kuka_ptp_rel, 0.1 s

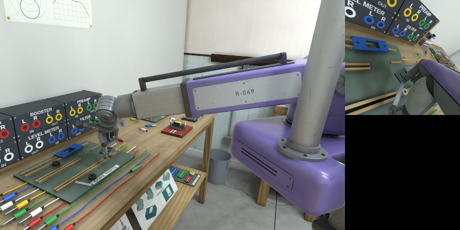R joints -57 76 127 -37 -61 75, 486 500 52, 0 0 -100, 100 -8 0, 29, tips 15 11 123, 15 78 123, 7 31 73, -7 28 66, -17 30 58. Torso joints 701. Base. Camera -312 568 466, 87 -37 -32, -38 -92 5

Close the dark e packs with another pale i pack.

PTP_REL {A1 0.28, A2 0.89, A3 -3.7, A4 0.34, A5 -0.55, A6 -0.85}
GRIP(13.9)
